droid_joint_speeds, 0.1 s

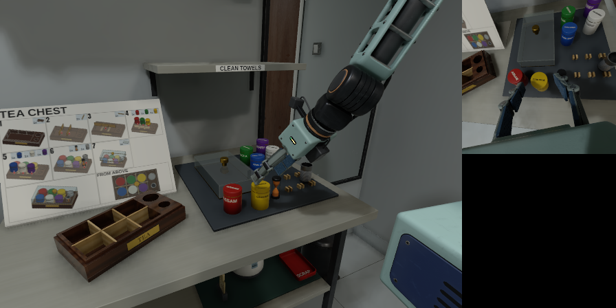R joints 34 47 43 140 15 -34 130, 487 108 119, 57 26 -78, 41 -91 0, 74. Torso joints 436. Camera -45 353 393, 90 -24 -36, -26 -97 0

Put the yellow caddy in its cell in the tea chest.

[-0.12, 0.29, -0.12, -0.16, -0.05, -0.13, -0.07, 0.47, 0.001]
